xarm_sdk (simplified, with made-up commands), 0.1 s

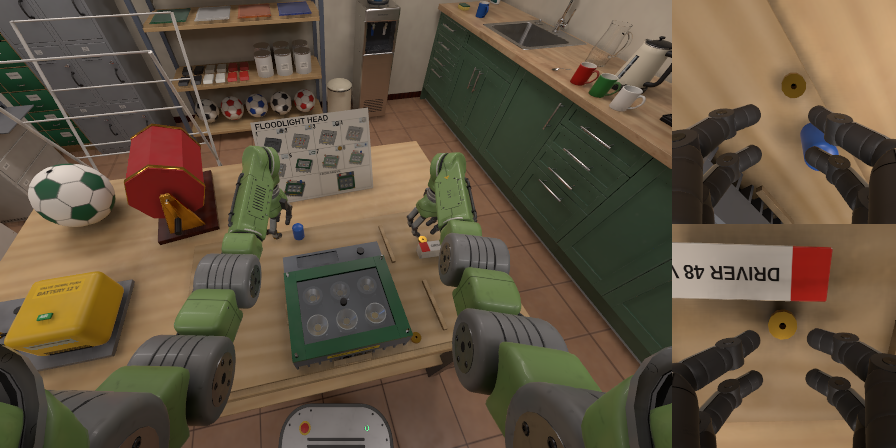R 659 -289 65, -1 0 -100, -21 98 1, 35, tips 18 -25 146, 18 26 146, -18 26 147, -18 -26 147. L 642 184 97, -1 0 -100, 93 -36 -1, 36, tips 19 26 147, 18 -26 146, -18 -26 147, -18 26 146. Base. Head 0 52. Camera 113 -1 783, 62 0 -79, 0 -100 0
right.set_servo_cartesian([659.0, -288.8, 64.6, 179.6, -0.6, -168.1])
right.set_gripper_position(236)
right.move_thumb(18.3, -25.3, 146.3)
right.move_index(18.4, 25.7, 146.4)
right.move_middle(-18.4, 25.5, 146.9)
right.move_ring(-18.4, -26.0, 146.5)
left.set_servo_cartesian([641.7, 183.9, 97.3, -179.7, 0.3, 68.9])
left.set_gripper_position(240)
left.move_thumb(18.7, 25.8, 146.6)
left.move_index(18.4, -25.9, 146.4)
left.move_middle(-18.4, -26.1, 146.7)
left.move_ring(-18.4, 26.0, 146.3)
base.move(0.0, 0.0, 0.0)
head.move(0.1, 51.6)

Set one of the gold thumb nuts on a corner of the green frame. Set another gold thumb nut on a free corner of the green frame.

right.set_servo_cartesian([660.1, -288.7, 63.0, 179.9, 0.0, -168.2])
right.set_gripper_position(237)
right.move_thumb(18.3, -25.5, 146.3)
right.move_index(18.4, 26.0, 146.4)
right.move_middle(-18.4, 25.8, 146.9)
right.move_ring(-18.4, -26.4, 146.6)
left.set_servo_cartesian([652.5, 187.0, 73.4, -180.0, 0.2, 71.5])
left.set_gripper_position(242)
left.move_thumb(18.7, 25.3, 146.5)
left.move_index(18.4, -25.9, 146.3)
left.move_middle(-18.4, -25.3, 146.6)
left.move_ring(-18.4, 25.2, 146.5)
base.move(0.0, 0.2, 0.0)
